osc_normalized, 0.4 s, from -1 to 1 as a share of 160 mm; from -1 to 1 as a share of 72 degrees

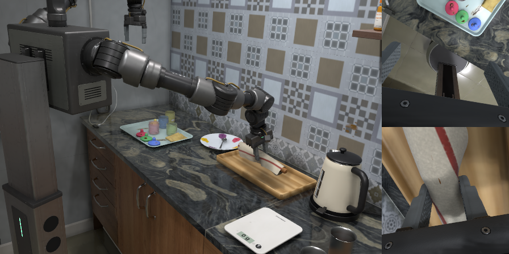R 625 -562 94, 26 -8 -96, -87 42 -27, 35. L 607 182 520, 0 0 -100, 0 -100 0, 110. Camera -699 -1143 724, 76 55 -34, 60 -80 4

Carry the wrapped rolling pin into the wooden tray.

[0.177, -0.011, -0.161, -0.033, -0.009, 0.063, 0.63, 0.000, 0.000, 0.000, 0.000, 0.000, 0.000, -1.00]
